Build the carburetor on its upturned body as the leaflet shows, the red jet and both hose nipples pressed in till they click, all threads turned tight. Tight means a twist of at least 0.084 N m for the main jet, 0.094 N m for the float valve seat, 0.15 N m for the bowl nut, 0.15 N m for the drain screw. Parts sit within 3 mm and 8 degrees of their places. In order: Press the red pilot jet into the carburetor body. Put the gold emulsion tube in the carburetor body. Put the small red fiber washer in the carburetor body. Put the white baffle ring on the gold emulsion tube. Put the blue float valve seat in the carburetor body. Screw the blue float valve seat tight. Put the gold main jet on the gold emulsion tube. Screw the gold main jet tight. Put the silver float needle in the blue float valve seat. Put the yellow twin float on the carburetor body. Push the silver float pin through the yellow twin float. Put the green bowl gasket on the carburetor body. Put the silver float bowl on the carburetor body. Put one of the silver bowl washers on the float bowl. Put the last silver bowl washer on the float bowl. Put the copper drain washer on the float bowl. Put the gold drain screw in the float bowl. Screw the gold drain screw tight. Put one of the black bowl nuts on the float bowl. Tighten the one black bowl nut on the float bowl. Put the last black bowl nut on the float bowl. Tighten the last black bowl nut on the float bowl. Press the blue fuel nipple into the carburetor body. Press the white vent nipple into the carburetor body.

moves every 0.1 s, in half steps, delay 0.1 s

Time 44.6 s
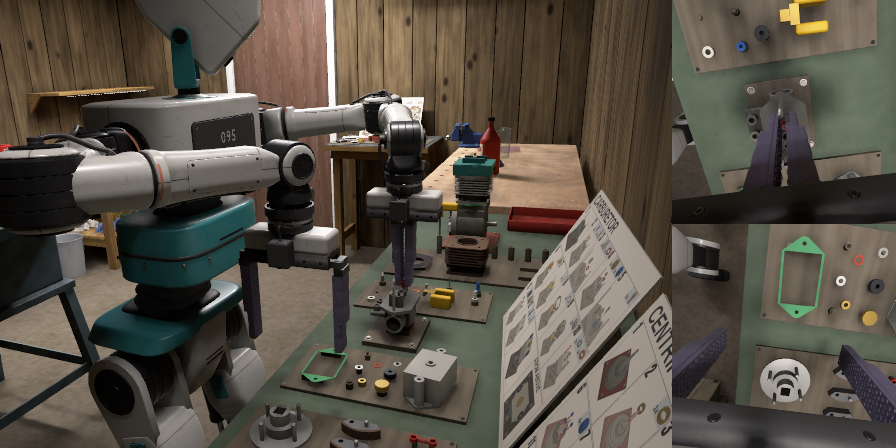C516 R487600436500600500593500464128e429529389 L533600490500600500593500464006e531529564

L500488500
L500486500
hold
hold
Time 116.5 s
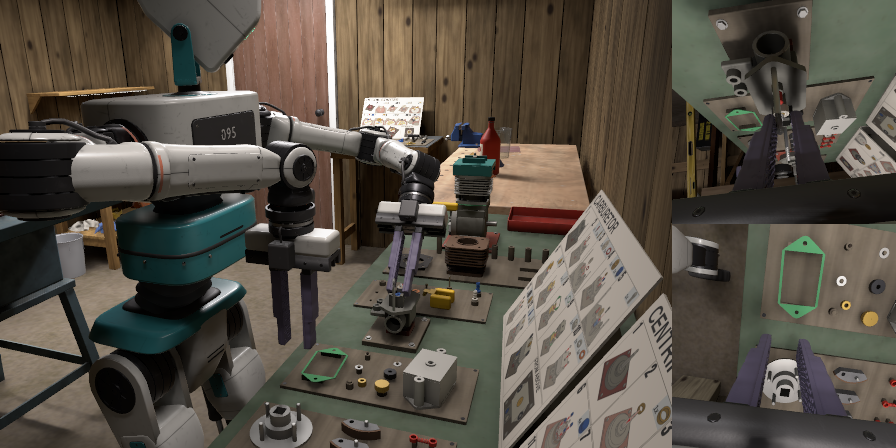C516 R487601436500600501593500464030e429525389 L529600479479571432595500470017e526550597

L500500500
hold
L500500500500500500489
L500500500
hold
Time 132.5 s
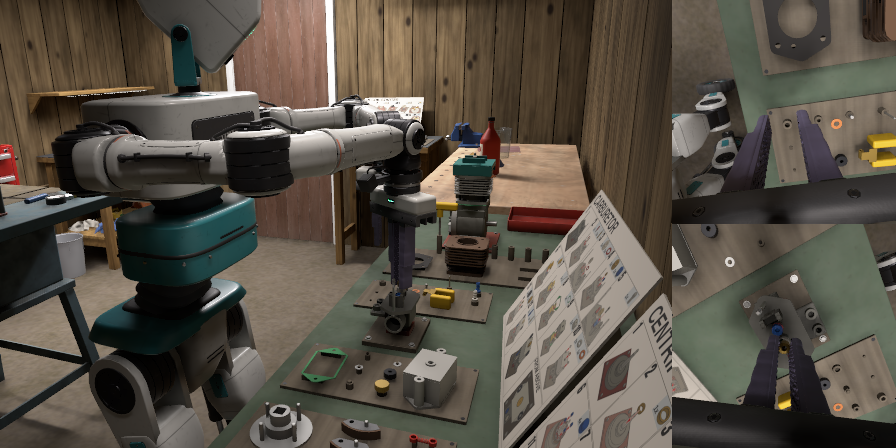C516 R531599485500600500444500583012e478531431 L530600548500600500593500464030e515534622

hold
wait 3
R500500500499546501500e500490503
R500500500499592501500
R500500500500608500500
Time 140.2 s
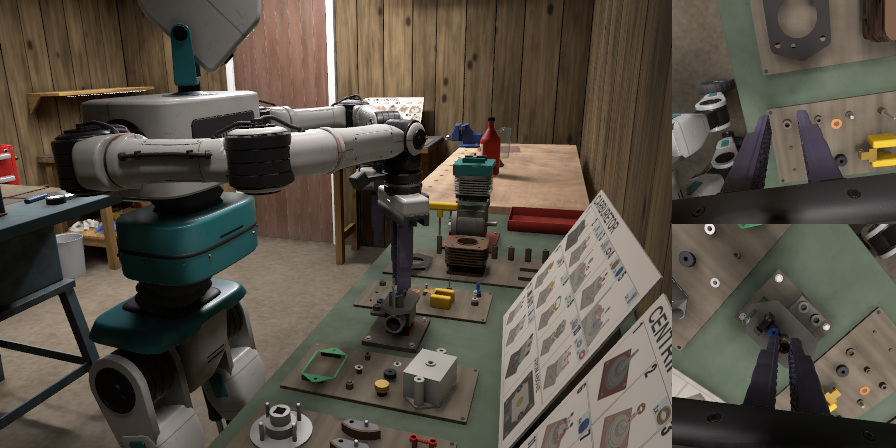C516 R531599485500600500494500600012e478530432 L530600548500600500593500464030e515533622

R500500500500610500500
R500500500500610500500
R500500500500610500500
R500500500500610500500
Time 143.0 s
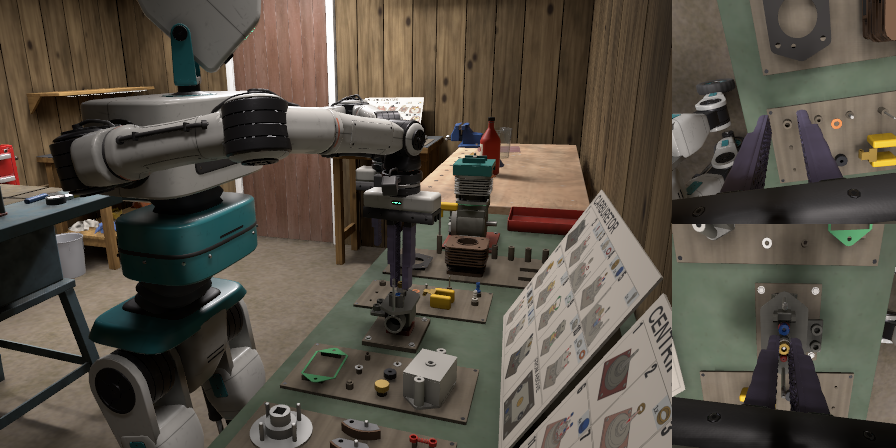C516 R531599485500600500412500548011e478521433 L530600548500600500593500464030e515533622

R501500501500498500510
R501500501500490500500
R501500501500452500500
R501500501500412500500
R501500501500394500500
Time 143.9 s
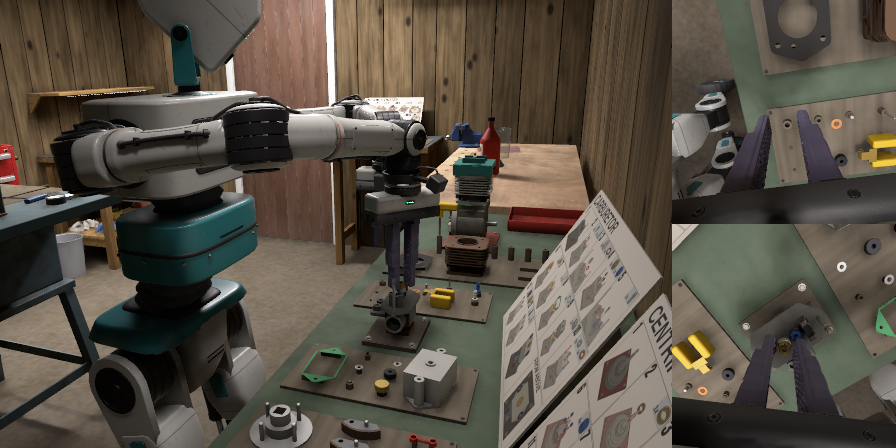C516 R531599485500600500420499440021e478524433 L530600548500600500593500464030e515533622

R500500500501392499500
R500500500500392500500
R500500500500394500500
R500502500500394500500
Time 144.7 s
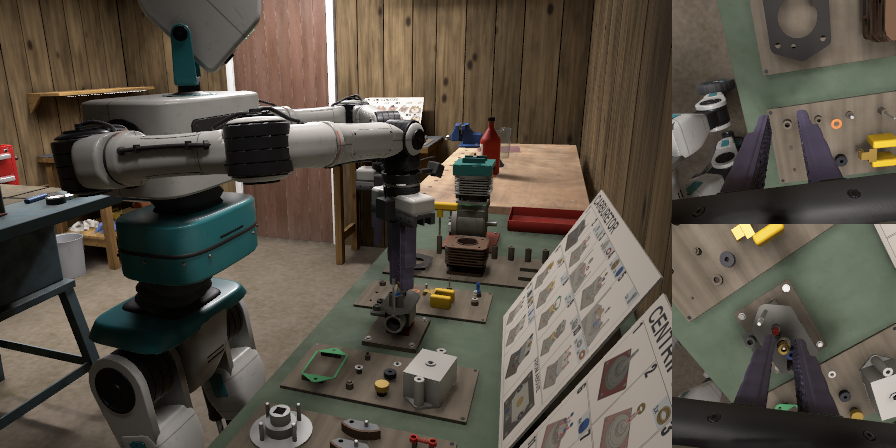C516 R531599485500600500564500423021e478527432 L530600548500600500593500464030e515533622

R500500500500392500500
R500500500501392501500
R500500500501394501500
R500500500500394500500
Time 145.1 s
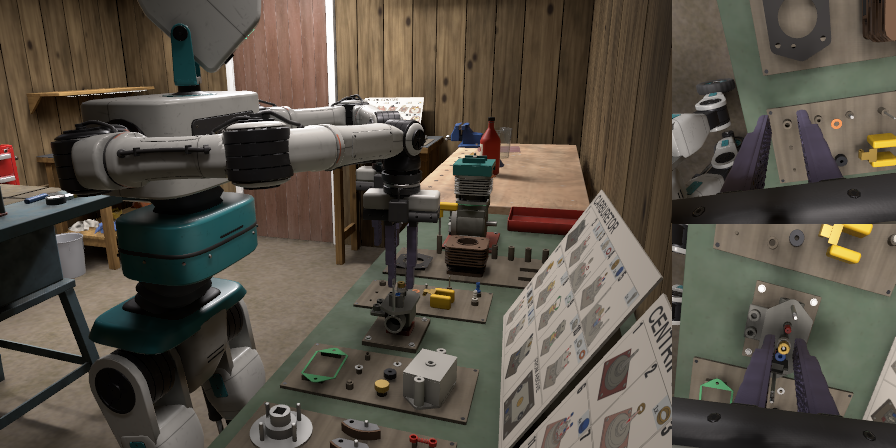C516 R531599485500600500600500493021e478529432 L530600548500600500593500464030e515533622

R500500500500400500486
R500500500500436500500
R500500500500476500500
hold
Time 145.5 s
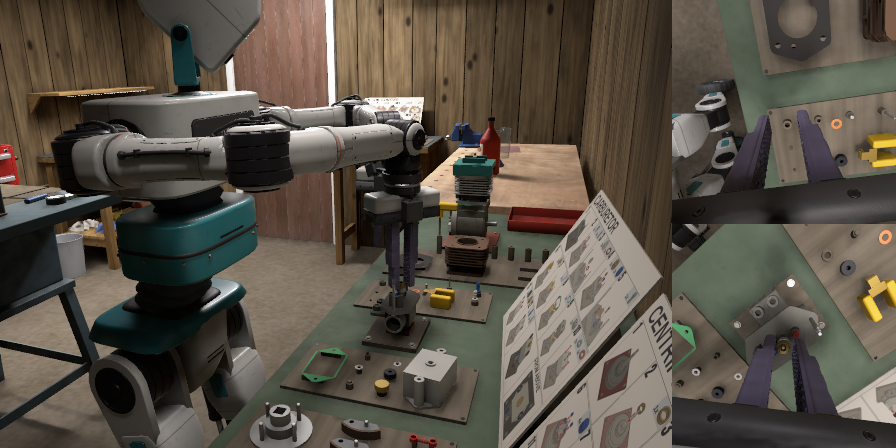C516 R531599485500600500591500541011e478529432 L530600548500600500593500464030e515533622

R503500500500500500500
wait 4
R501500499500544500500e502488504
R501500499499588499500
R503500500499604499500
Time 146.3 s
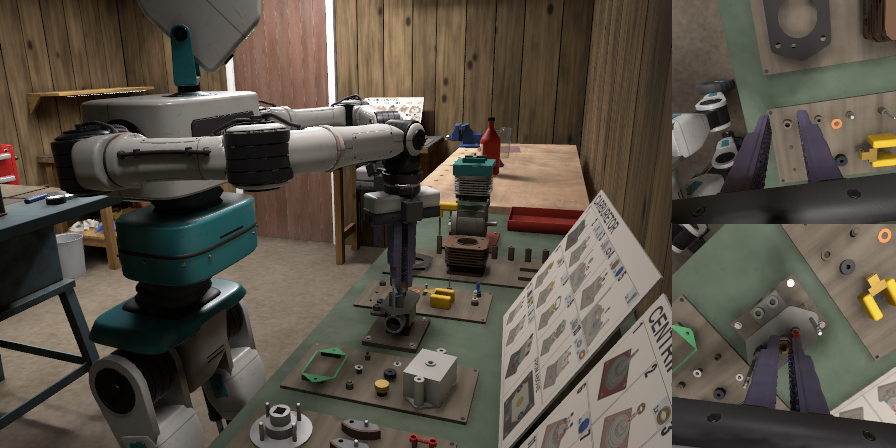C516 R531599485500600500598500521011e478528432 L530601548500600500593500464030e515534622

R503500500500606500500
R503500500500606500500
R503500500499606499500
R503500500499606499500
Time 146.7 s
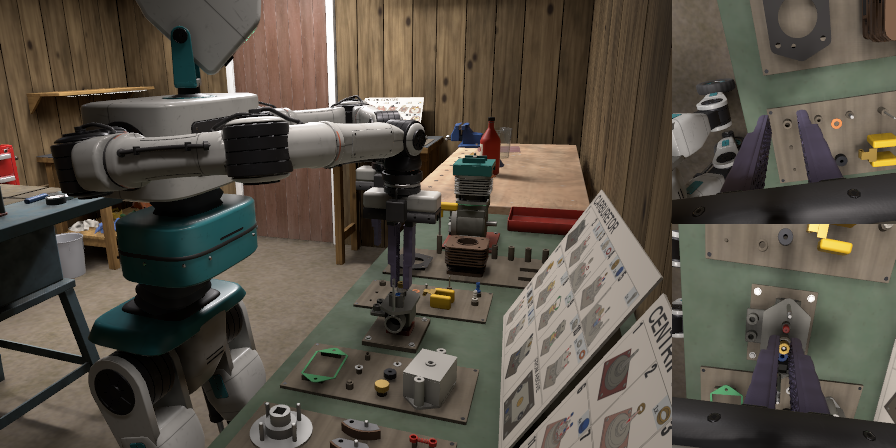C516 R531599485499600500583501445011e478527432 L530600548500600500593500464030e515534622

R503500500499604499500
R503500500499604499500
R503500500499606499500
R503500500499606499500
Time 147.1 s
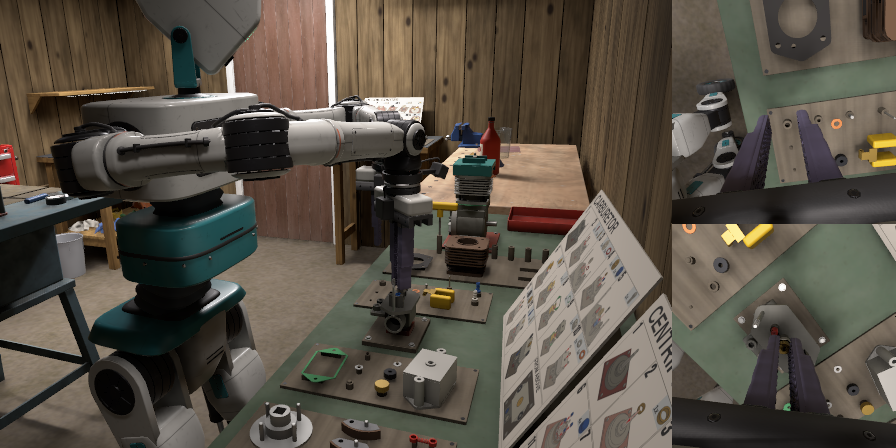C516 R531599485499600500519500402011e478525433 L530600548500600500593500464030e515534622

R503500500499606499500
R503500500499604499500
R503500500499598499500
R500500500501562499500
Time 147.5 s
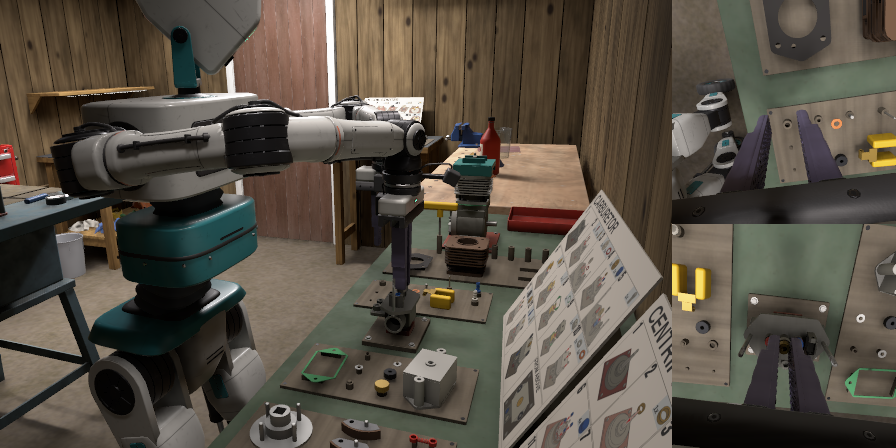C516 R531599485499600500445499417011e478524433 L530600548500600500593500464030e515534622

R500500500501522499500
R501500501500504500500
hold
hold
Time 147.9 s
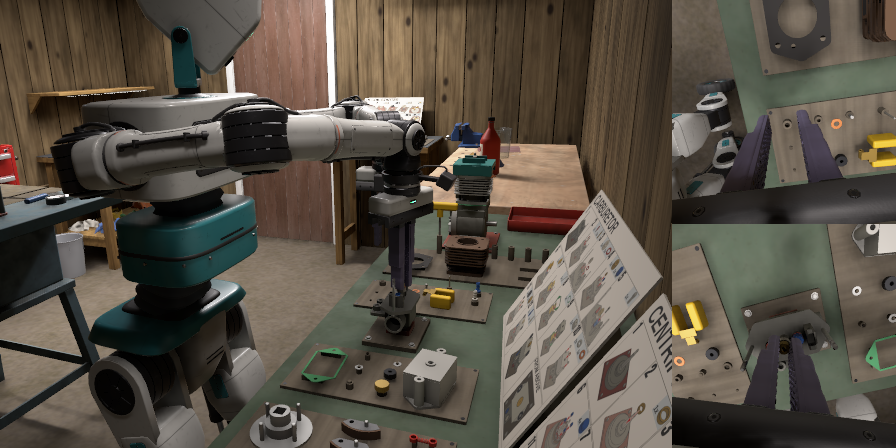C516 R531599485500600500430500428011e478524433 L530600548500600500593500464030e515534622

R500500500500528500500
R500500500500550500500
R500500500500538500500
hold
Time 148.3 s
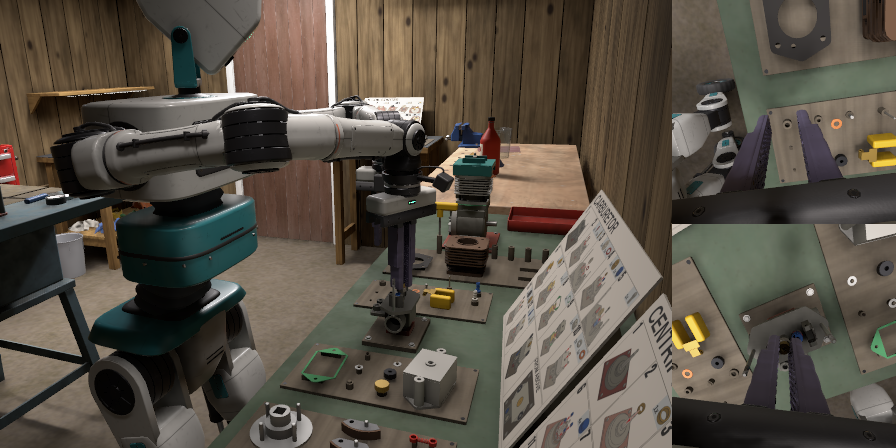C516 R531599485500600500416500445012e478523433 L530600548500600500593500464030e515534622

hold
R501500501500500500510
R501500501500500500509
hold
hold
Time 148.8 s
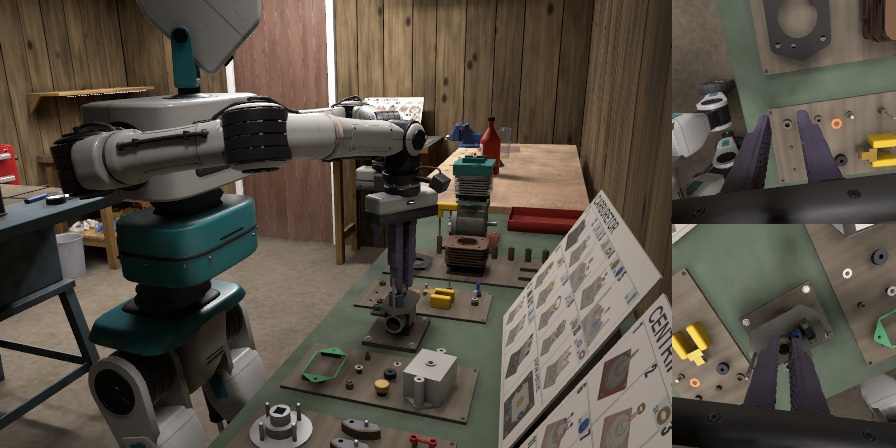C516 R531599485500600500415500447018e478523433 L530600548500600500593500464030e515534622

R500500500
hold
hold
hold
R500480500 L517504485492500503497e500496500
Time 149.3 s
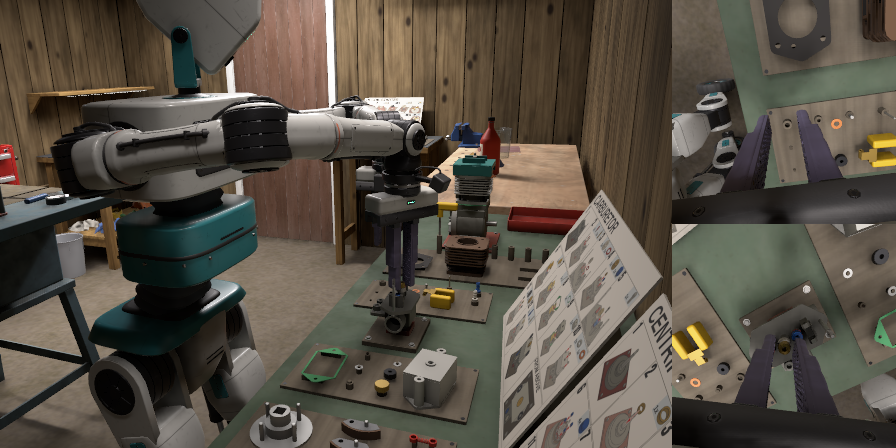C516 R531599485500600500415500447021e478523433 L530600548500600500593500464030e515534622

R499456499500498500500 L536506465479500508490
R491438489500486500500 L552510447466500512500
R478436477500470500500 L565514434459500517485
R463458457500446500500 L570518431458500515500
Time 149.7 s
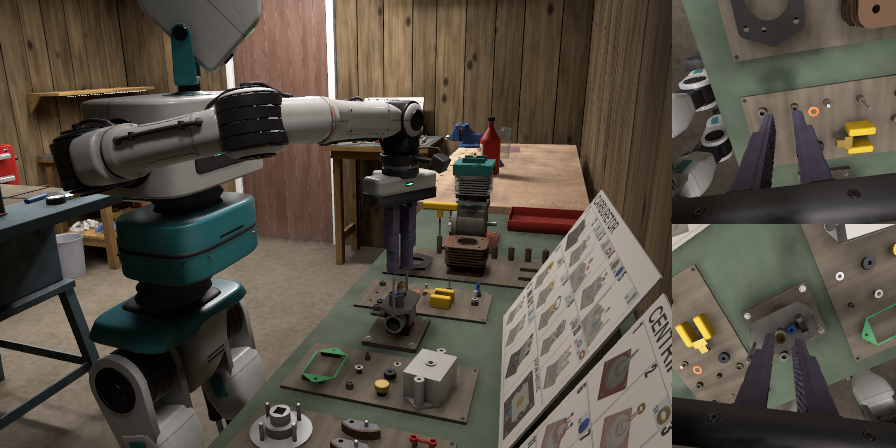C516 R529587482500600500421500438021e475517430 L541603538491597478593501464015e516536621

R447486442499424501500 L563524439462500514500
R440498435500414500500 L538532462476500508500
R439500434501414501500 L514536485
R437500435500414503500 L503524497
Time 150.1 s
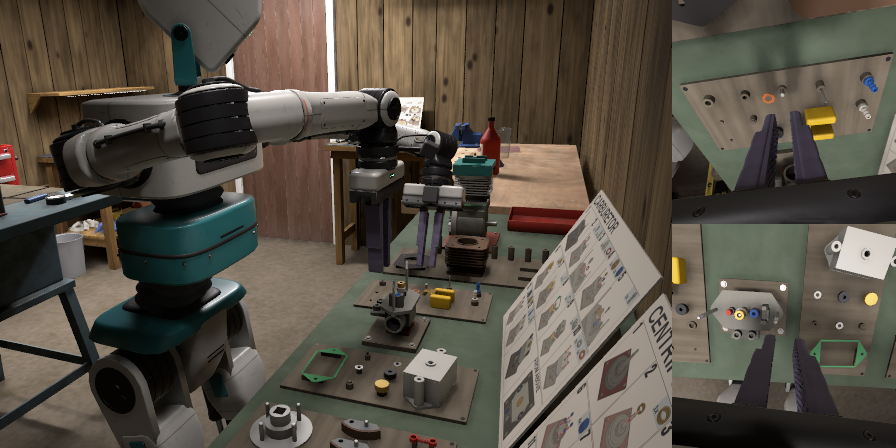C516 R517585469501600500471500404021e465517414 L550609529484591461593501464015e518542617

R439500437499414501503
R440502435499414501500
R440502435500414503504
R439500437500412503500
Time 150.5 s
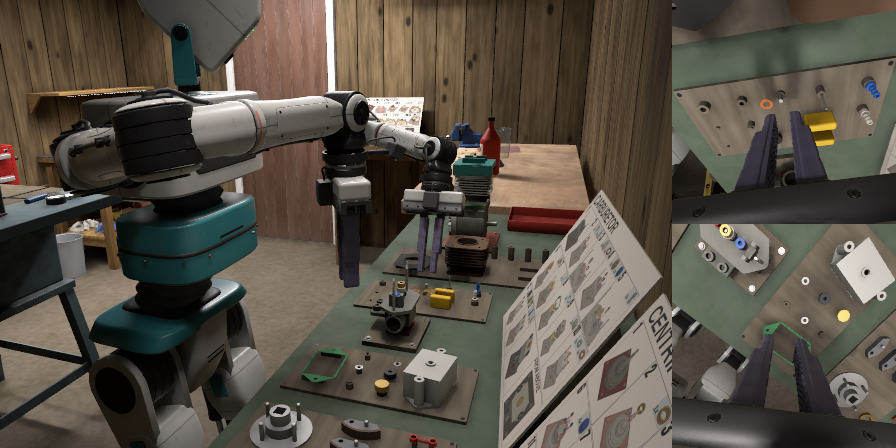C516 R504585455501600500535500406025e451520400 L550610529485591461593500464015e518542617

R439500437499412501500
R440506435499414501500
R443518438500418503503
R455544452500436503500
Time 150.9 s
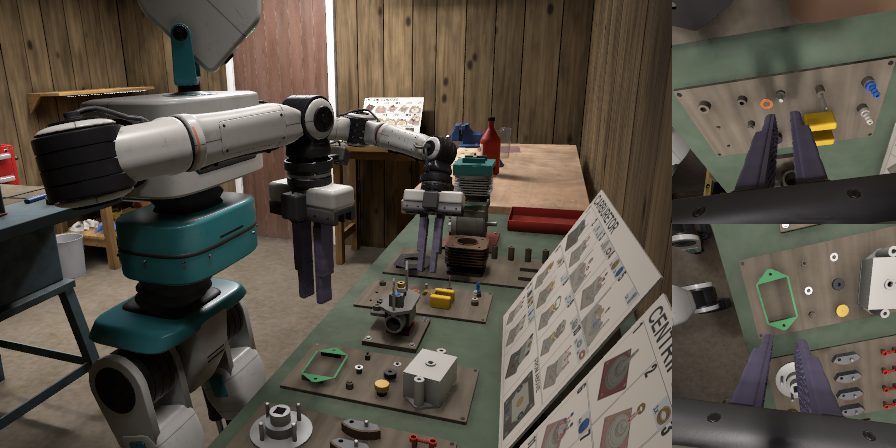C516 R491587441500600500584500446028e435525391 L550610529485591461593500464015e518542617

R471564470501458501500e461528486
R487562488500480500500e480520492
R497546497
R500524500499500501500
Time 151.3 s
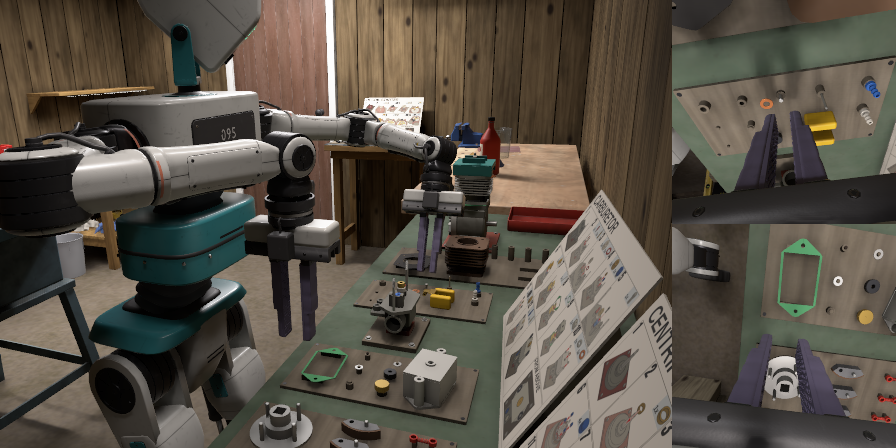C516 R487599437500600500593500464028e429530388 L550610529485591461593500464015e518542617

R500508500499500501503
R500500500500500500500
hold
hold
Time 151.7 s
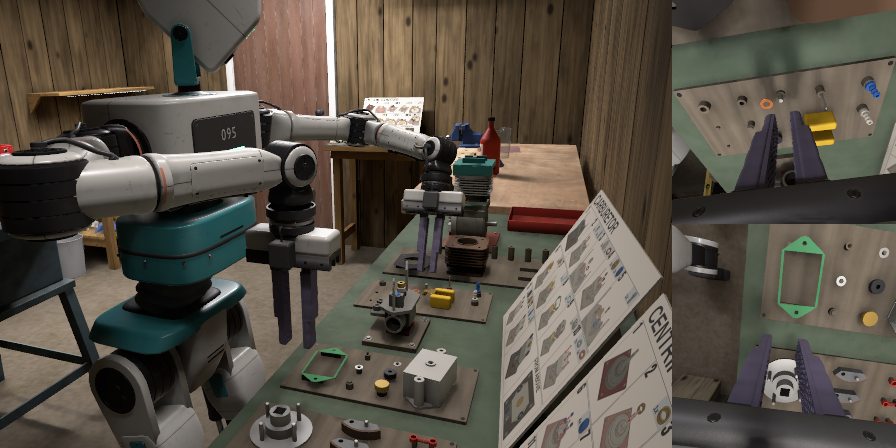C516 R487600437500600500593500464031e429530388 L550610529485591461593500464015e518542617

hold
hold
L499518499
L499534499
L499536501
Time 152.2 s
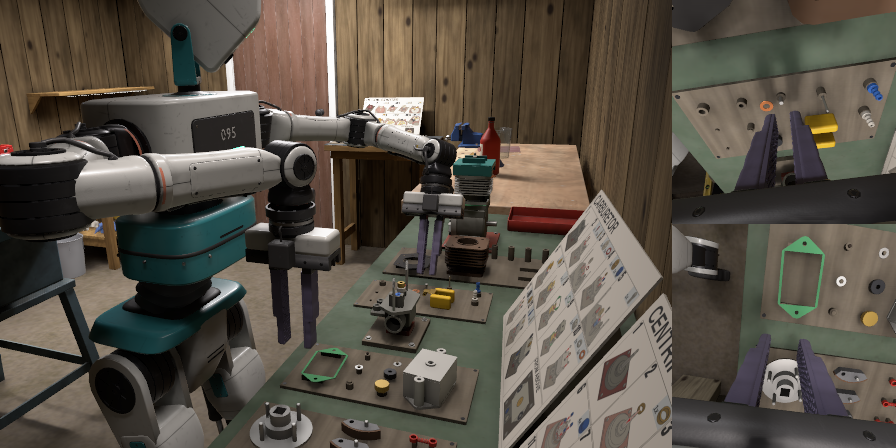C516 R487600437500600500593500464031e429530388 L550614529485591461593500464015e518543617

L499528501
L500514500
hold
L500500500
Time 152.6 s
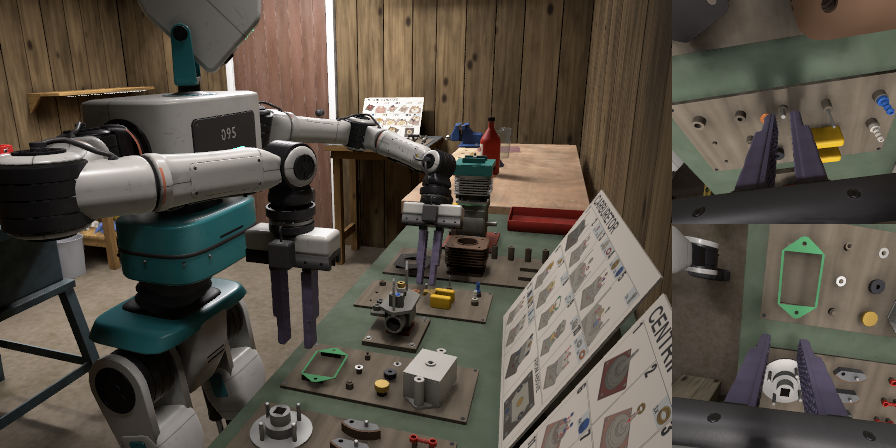C516 R487600437500600500593500464031e429530388 L550618529485591461593500464015e518545617

L500500500499500499485
hold
hold
hold
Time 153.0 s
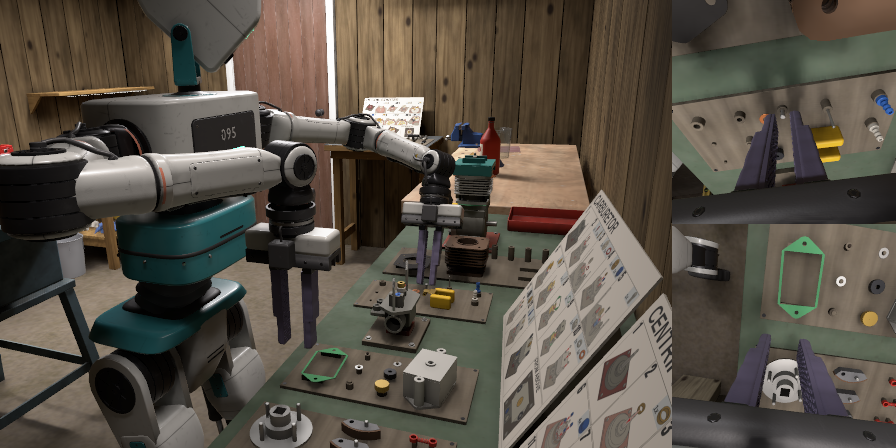C516 R487600437500600500593500464031e429530388 L550618529485591461593499464005e518545617

hold
hold
hold
hold
L500492500
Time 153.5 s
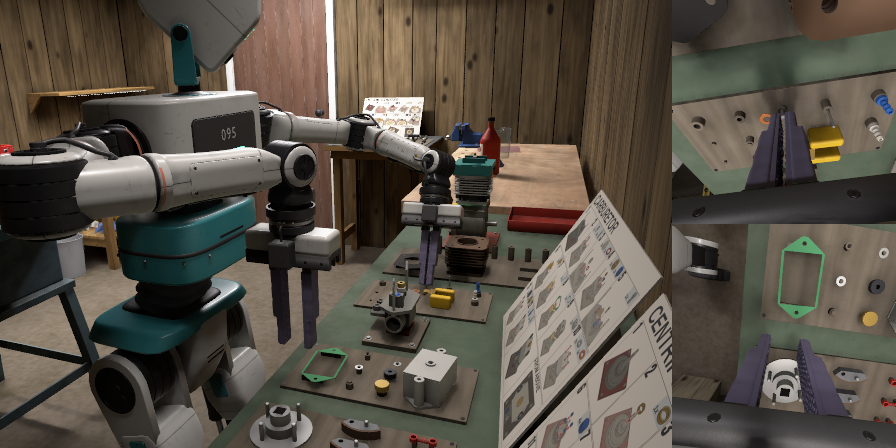C516 R487600437500600500593500464031e429530388 L550618529485591461593499464004e518545617

L500482500e501486501
L500464500
L500446500
L499422499
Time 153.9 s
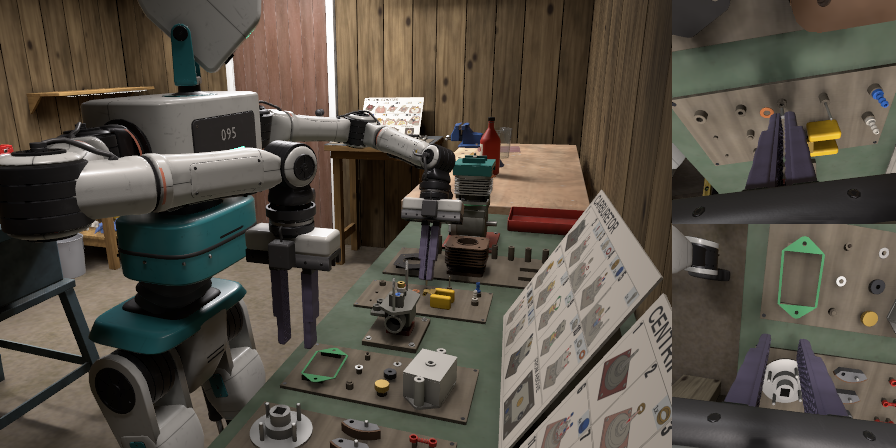C516 R487600437500600500593500464031e429530388 L550612529485591460593499464004e517541618

L498404493
L492400479501500501500
L482406461
R501500499 L474426437
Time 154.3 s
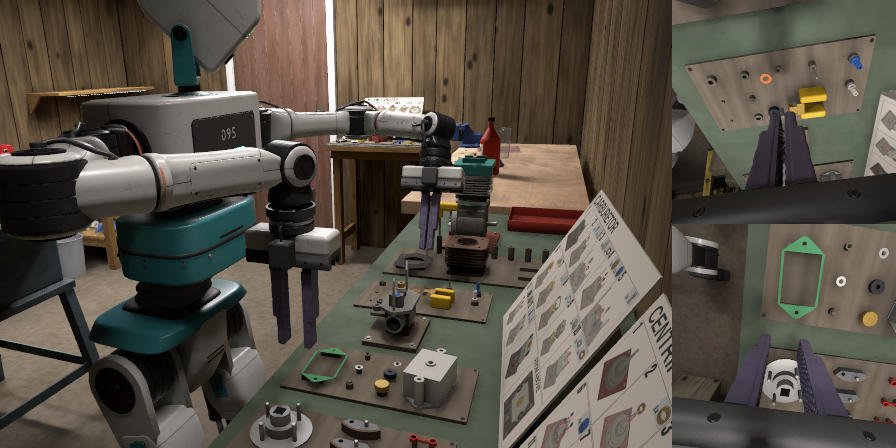C516 R487600437500600500593500464031e429530388 L549592526485591461593500464004e519535615

Re501500501 L466448419e528474450
L460472408
L459488404
L459498401
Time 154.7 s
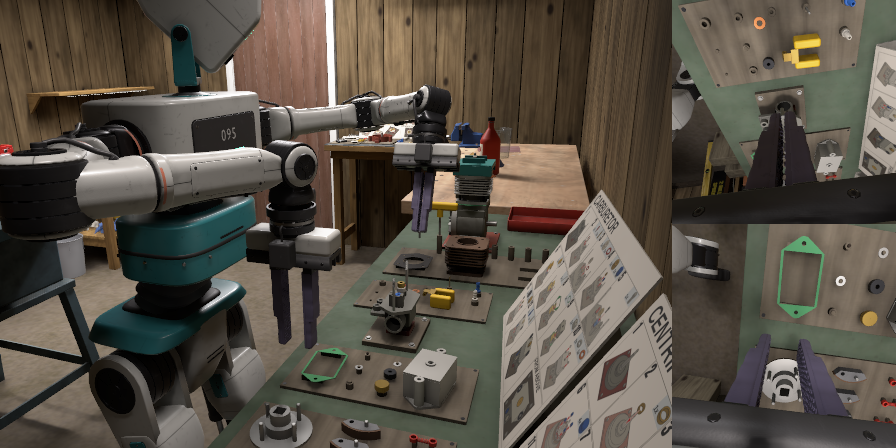C516 R487600436500600500593500464031e430530389 L541582508485591462593500464004e526531602

L459498401
L459500401
L462506406
L471536432e507506449
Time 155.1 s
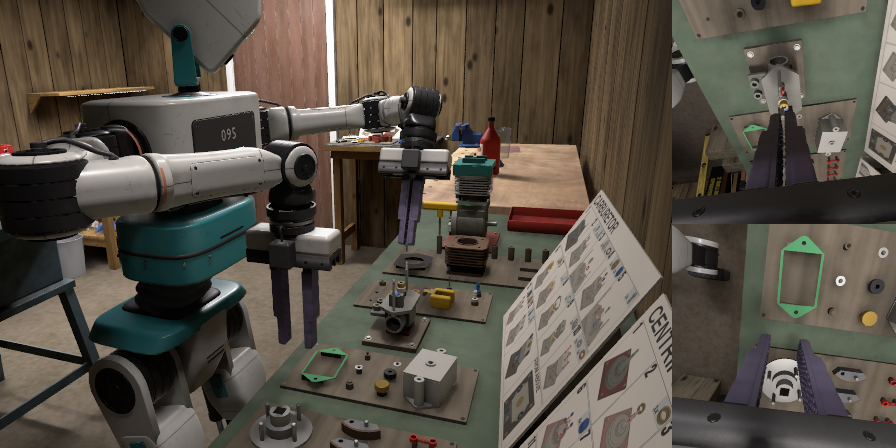C516 R487600436500600500593500464031e430530389 L532582487485591462593500464004e531530584

L485564461
L495564485
L498548496
L499528501
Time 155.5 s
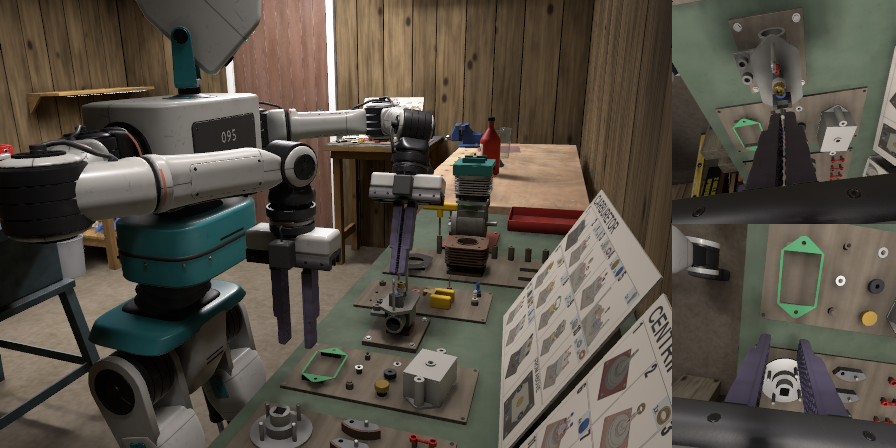C516 R487600436500600500593500464031e429531389 L529593479485591461593500464004e531535580

hold
hold
hold
hold
L501508501
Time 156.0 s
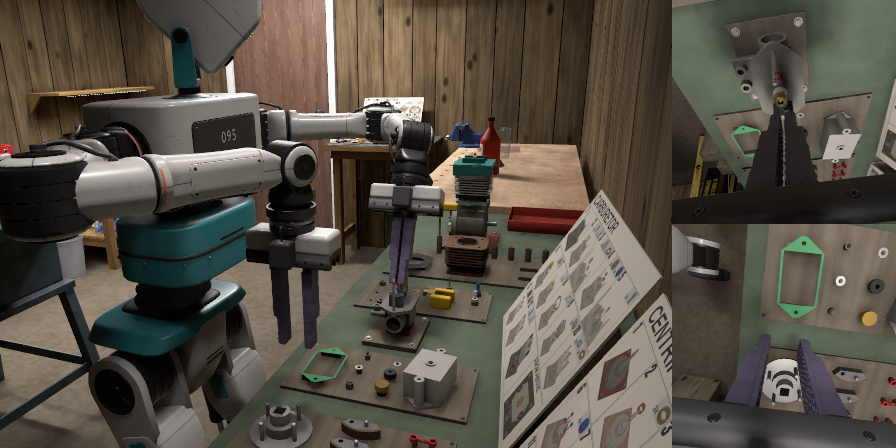C516 R487600436500600500593500464031e429531389 L529596479485591461593500464004e531536580

L503514500
L501516499
L499514499
hold
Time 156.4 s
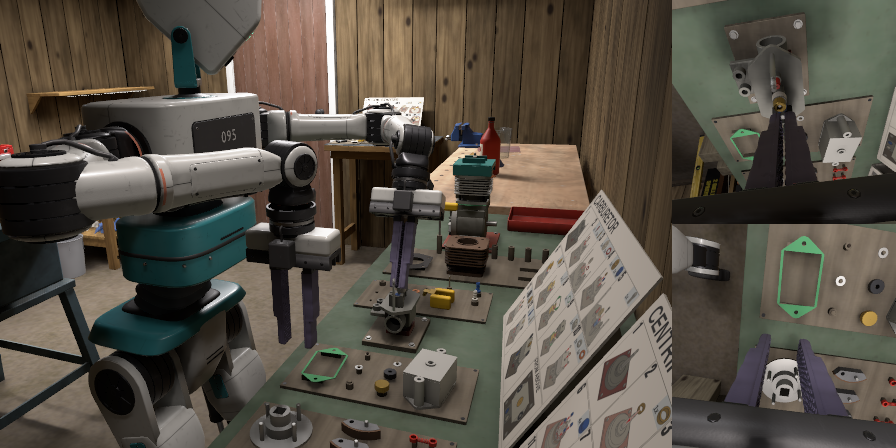C516 R487600436500600500593500464031e429531389 L529598479485591461593500464004e531537580

hold
L500502500
hold
L500500500500500500510
L500500500500500500506
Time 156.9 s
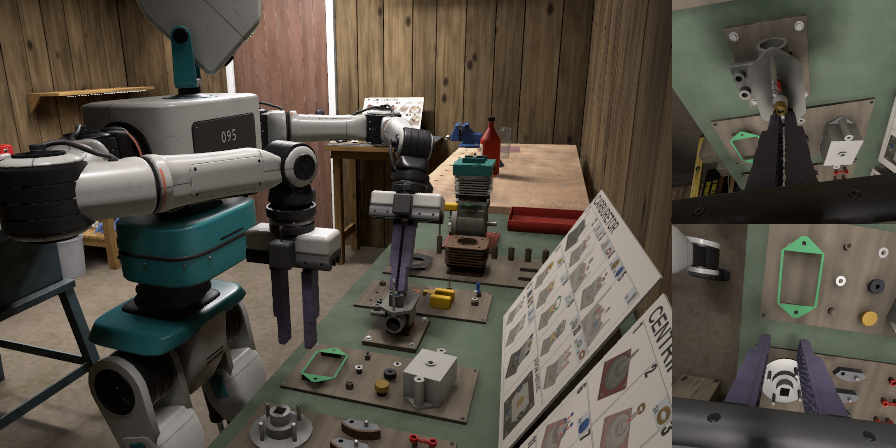C516 R487600436500600500593500464031e429531389 L529599479485591461593500464004e531537580

hold
hold
hold
hold
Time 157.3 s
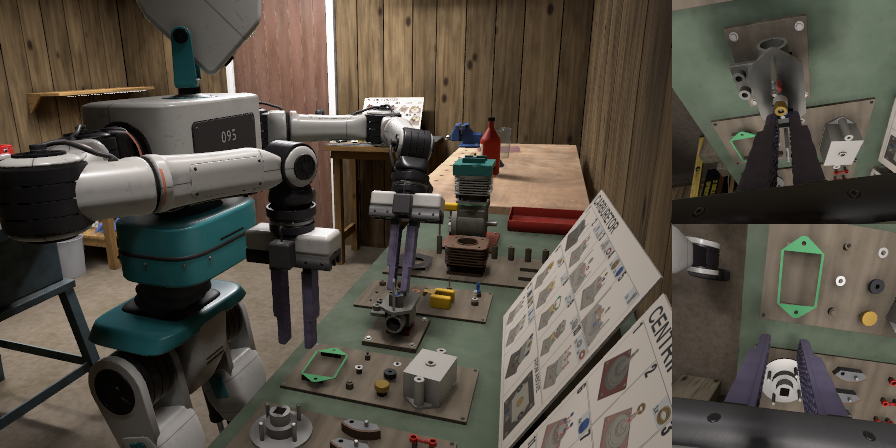C516 R487600436500600500593500464031e429531389 L529599479485591461593500464010e531537580

hold
hold
L500478500
L501454501500502500500
L504432507500510497500
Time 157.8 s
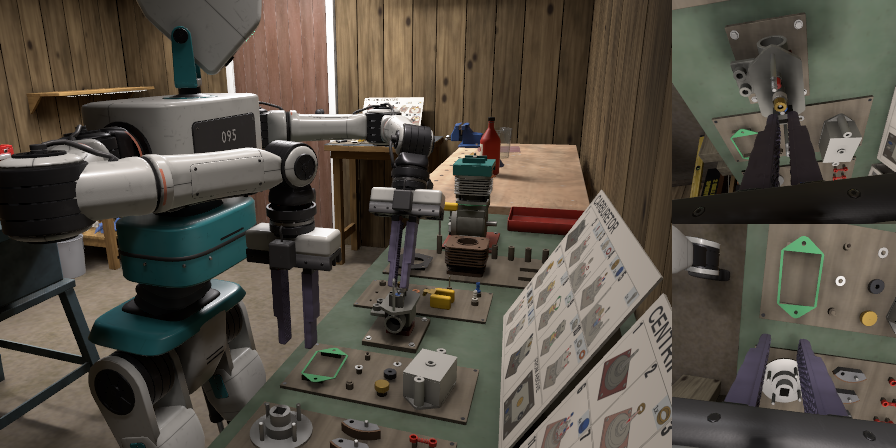C516 R487600436500600500593500464031e429531389 L529594479485591461593500463010e531535580

L513428518504524493500
L527452536507548487500
L537484551509568481503
L541500558509578478500
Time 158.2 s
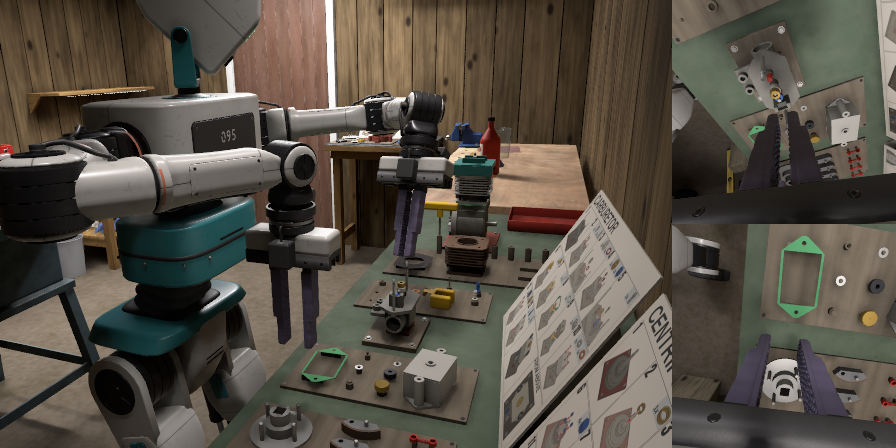C516 R487600436500600500593500464031e429531389 L534584486482594470576494435010e531530580

L544502558511580477512
L544502558511580477500e499484499
L546502559511580477509
L548506559511578477500
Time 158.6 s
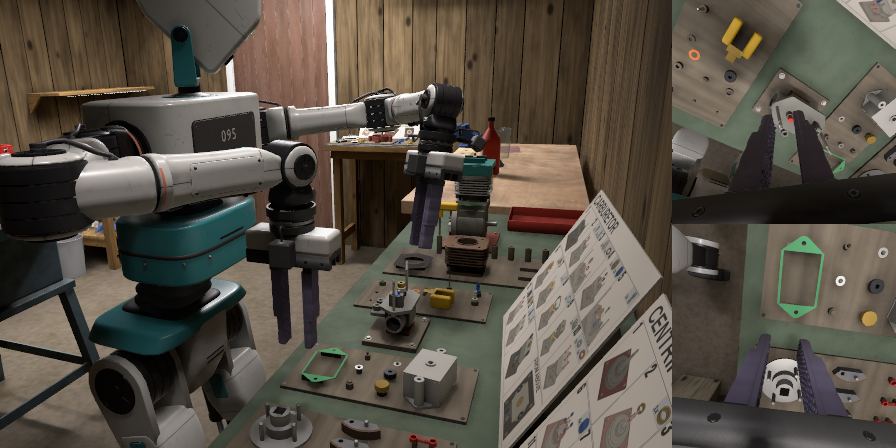C516 R487600436500600500593500464031e429530388 L544584499485598487524491403031e531528579

L548514557509578476509
L547534552509574478500
L541558547509566481509
L525580529507542487500
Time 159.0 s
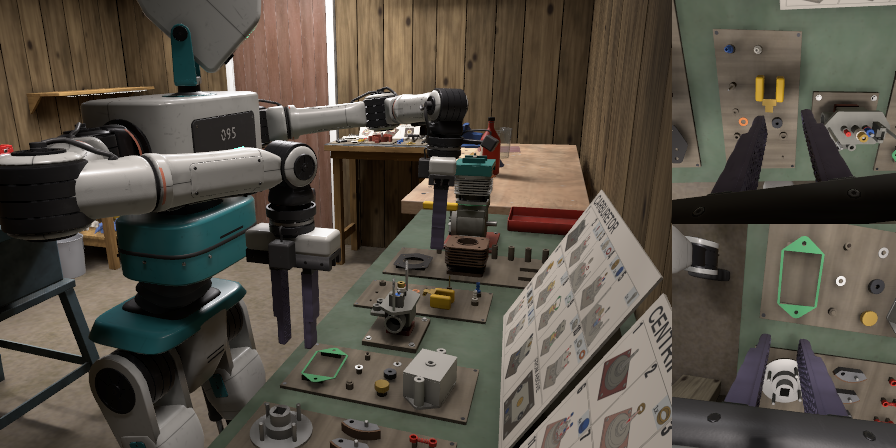C516 R487600436500600500593500464031e429530388 L554592511497600499469498405049e531530582

L509588511503516494509
L501574501
L500550500
L501524499
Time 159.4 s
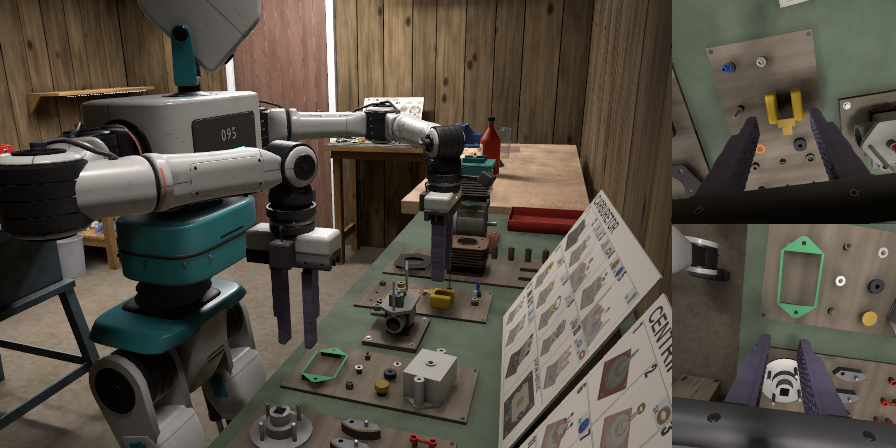C516 R487600436500600500593500464031e429530388 L555607512500600500462500408058e531536583

hold
L499500499
hold
L500502500
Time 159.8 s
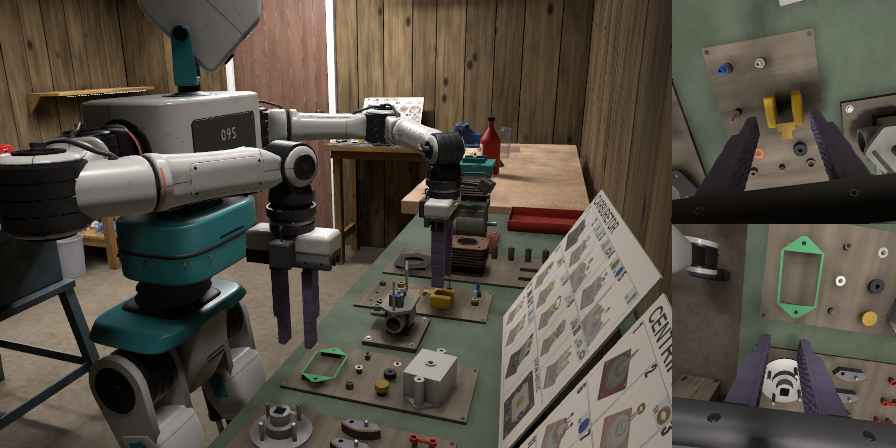C516 R487600436500600500593500464031e429530388 L555608512500600500462500407058e531537583

L500518500500502500500
L500536500500504500500
L500538500
L500532500
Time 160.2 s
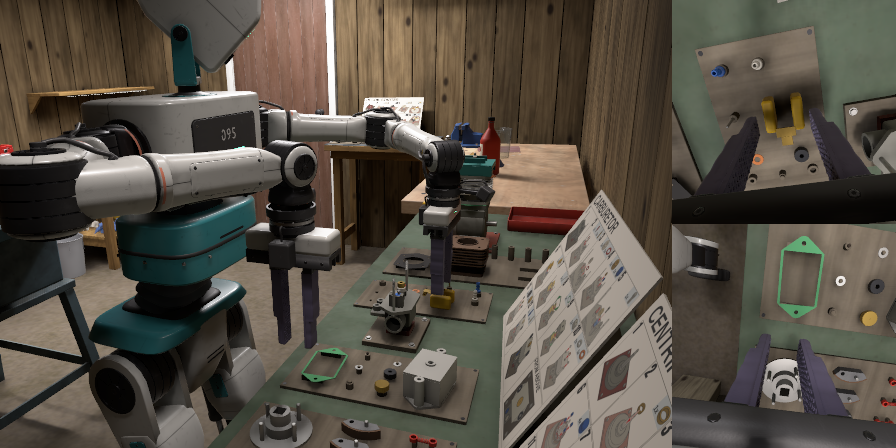C516 R487600436500600500593500464031e429530388 L555614512500600500461500408058e531540583

L499526499
L499524499
L501514499
hold
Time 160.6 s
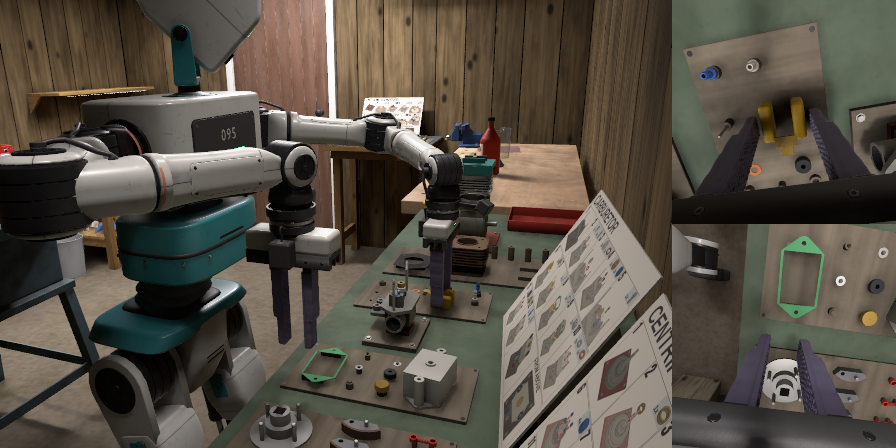C516 R487600436500600500593500464031e429530388 L555619512500600500461500408058e531542582

L500500500
L499500501500500500483
hold
L500500500
hold
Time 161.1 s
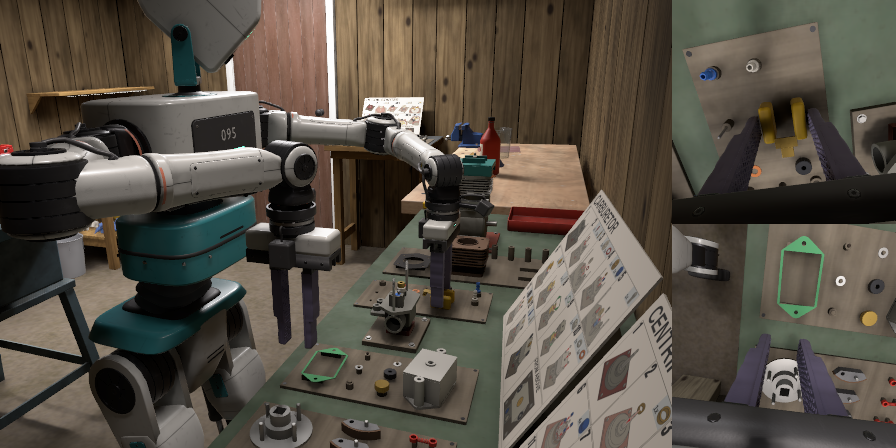C516 R487600436500600500593500464031e429530389 L555619512500600500461500408047e531542583

hold
hold
L500500500500500500492
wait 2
L500478500
L500452500
L500424500e502458507
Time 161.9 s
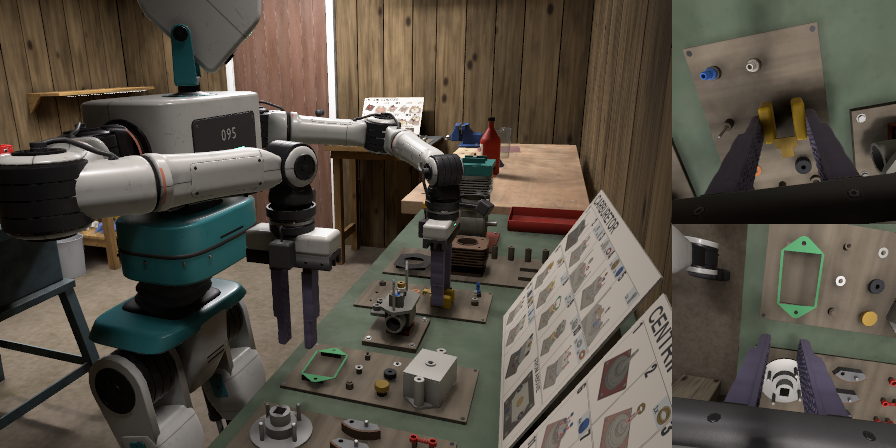C516 R487600436500600500593500464031e429530389 L555616512500600500461500408047e531540583

L499408499500498500500
L494398492500488500500
L487400485501474501500
L472414471501450501500
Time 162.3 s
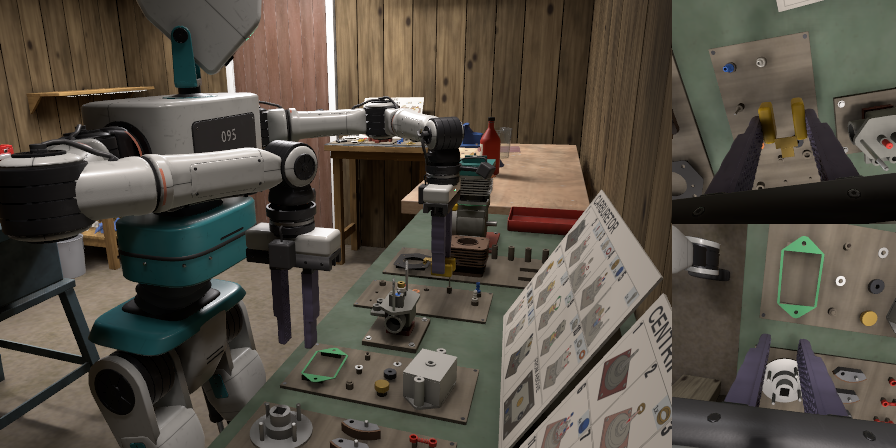C516 R487600436500600500593500464031e429531389 L554596511501600500467500406047e531529582

L462434459500428500500
L456460450500416500500
L456482448499412501500
L456496448499410501500
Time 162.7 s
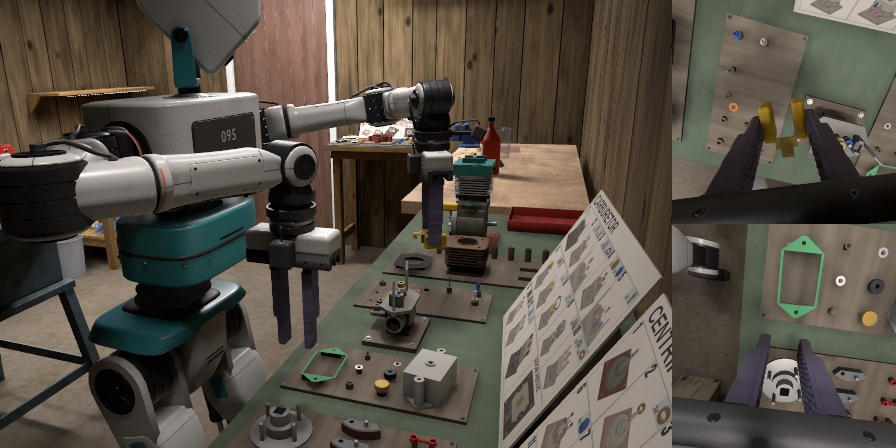C516 R487600436500600500593500464031e429531389 L546583502500600500521500402047e531524573

L456500448499410501500
L455500449500410500500
L456504450500414500500e493484458
L465526459499430499500e496500466
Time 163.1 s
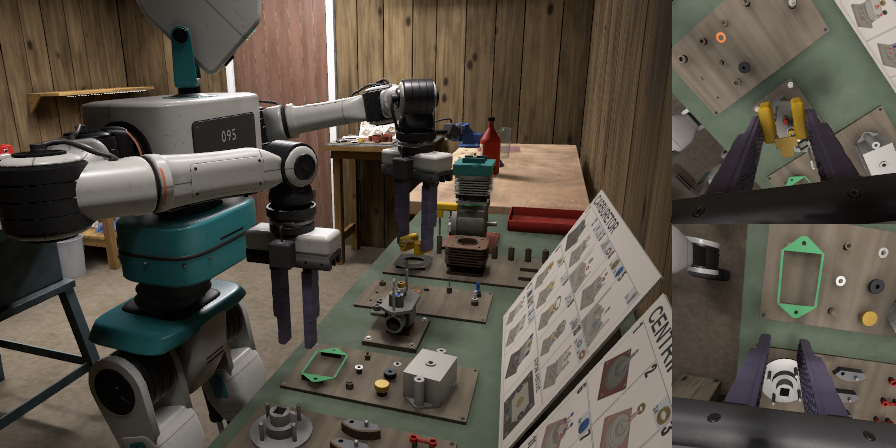C516 R487600436500600500593500464031e430531389 L536583490500600501577500436047e530522563

L475548471497448500500e499516477
L485556486499472501500e501524490
L496544496e503524497
L499524499e501512501
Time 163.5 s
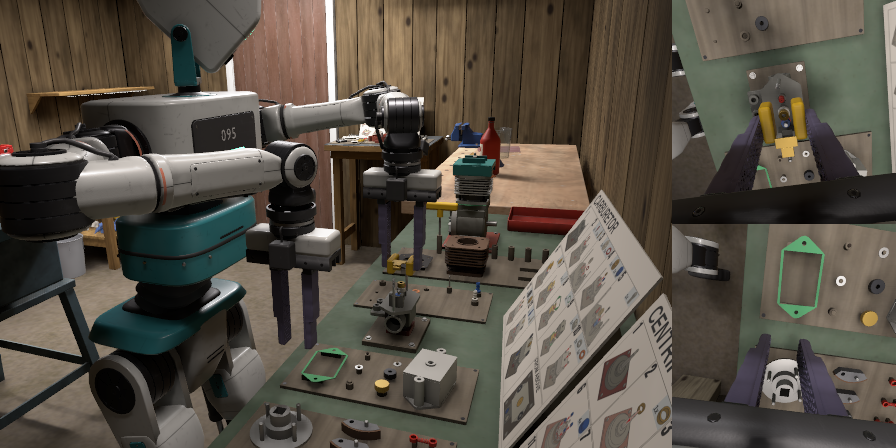C516 R487600436500600500593500464031e430530389 L531593485500600500593500464047e530526560

Le500500500
L500500500
hold
L501502501
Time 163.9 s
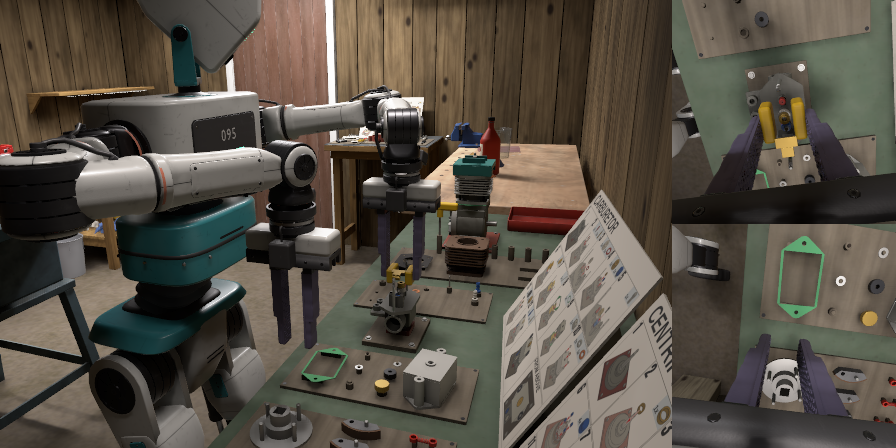C516 R487600436500600500593500464031e429530388 L531594485500600500593500464047e530526560

L503510500
L501518499
L499522499
L500522500
